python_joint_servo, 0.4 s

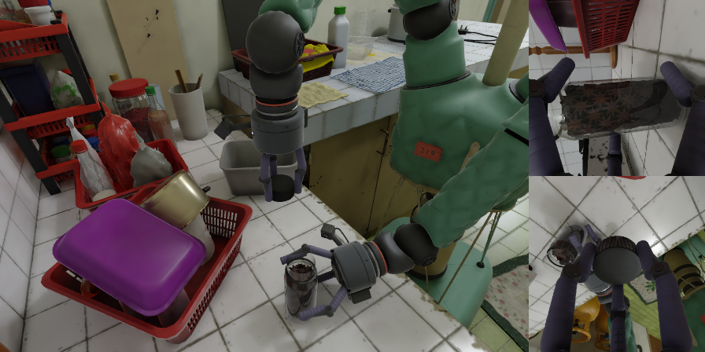R joints -6 44 12 69 -24 59 -137, 643 -135 897, 0 0 -100, -41 -91 0, 51. L joints 0 53 67 35 148 49 -64, 712 -47 746, 85 -49 -18, -38 -36 -85, 96. Torso joints 176. Camera 938 174 1232, -52 -62 -59, -73 68 -7
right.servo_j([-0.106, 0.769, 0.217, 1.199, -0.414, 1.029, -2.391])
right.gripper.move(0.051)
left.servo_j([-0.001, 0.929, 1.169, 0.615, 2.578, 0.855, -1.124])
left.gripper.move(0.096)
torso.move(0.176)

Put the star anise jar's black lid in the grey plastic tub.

right.servo_j([0.098, 0.482, 0.299, 1.481, -0.454, 0.894, -2.358])
right.gripper.move(0.031)
left.servo_j([0.007, 0.884, 1.203, 0.646, 2.578, 0.874, -1.135])
